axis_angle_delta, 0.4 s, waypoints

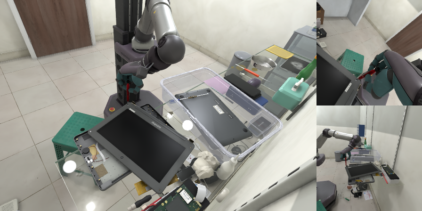R 471 -389 90, -6 -5 -100, -93 -36 8, 0, tips 19 35 107, 19 55 108, 7 45 63, -11 44 56, -22 42 51. Camera 878 -664 503, -48 53 -70, 65 75 12

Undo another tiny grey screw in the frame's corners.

position: 0.5 0.1 0.2; gripper: 0.0; thumb: 0.1 0.5 -0.2; index: 0.1 -0.5 -0.2; middle: 0.0 0.0 0.0; ring: 0.0 0.0 0.0; little: 0.0 0.0 0.0
